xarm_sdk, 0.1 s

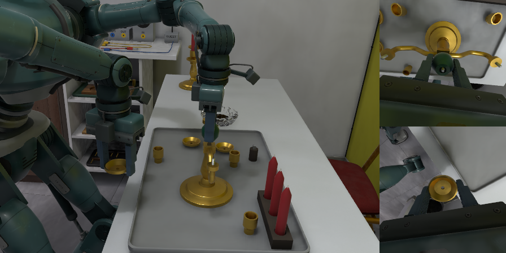R 358 -160 122, 1 0 -100, 99 -12 1, 54. L 526 -26 170, 0 0 -100, 14 -99 0, 39. Base. Camera 679 -756 519, -24 88 -41, 96 28 4
right.set_servo_cartesian([357.9, -160.3, 121.9, 179.6, 0.1, 83.1])
right.set_gripper_position(420)
left.set_servo_cartesian([525.8, -26.4, 170.0, -179.8, -0.1, 8.1])
left.set_gripper_position(302)
base.move(0.0, 0.0, 0.0)

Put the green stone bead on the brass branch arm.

right.set_servo_cartesian([358.1, -160.2, 122.2, 179.6, 0.2, 83.1])
right.set_gripper_position(375)
left.set_servo_cartesian([525.2, -26.6, 157.2, -179.9, -0.1, 8.1])
left.set_gripper_position(241)
base.move(-0.1, 0.0, 0.0)
